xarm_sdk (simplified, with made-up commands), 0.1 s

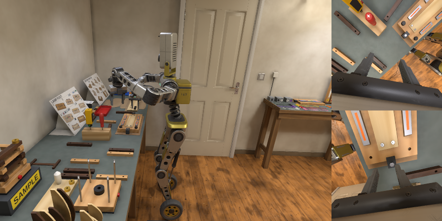R 319 -197 99, 0 1 -100, 100 -7 0, 42. L 411 268 299, 7 -14 -99, -89 -46 0, 64. Base. Camera 228 1566 742, -10 -93 -35, -99 9 5
right.set_servo_cartesian([318.6, -197.3, 98.5, 179.9, -0.4, 86.3])
right.set_gripper_position(323)
left.set_servo_cartesian([411.4, 267.5, 299.0, 179.8, -8.7, -62.3])
left.set_gripper_position(493)
base.move(0.0, 0.0, 0.0)

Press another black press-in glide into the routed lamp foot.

right.set_servo_cartesian([322.9, -250.3, 96.5, 180.0, -0.2, 86.2])
left.set_servo_cartesian([411.4, 267.6, 298.9, 179.8, -8.6, -62.3])
base.move(-0.1, 0.0, 0.0)
